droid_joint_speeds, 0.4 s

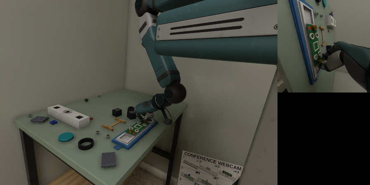R joints -4 84 134 -89 -50, 371 8 840, 41 -43 -80, 74 67 1, 3, tips 14 34 124, 15 60 125, 6 44 74. Torso joints 837. Base. Camera -108 387 1133, 79 -55 -26, -55 -83 8

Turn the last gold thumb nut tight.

[0.22, -0.39, 0.03, 0.86, 1.80, 1.00, 0.001, 0.029, -0.008, 0.006, -0.027, -0.009, 0.000, 0.000, -0.011, -0.001, 0.000, 0.000, 0.000]
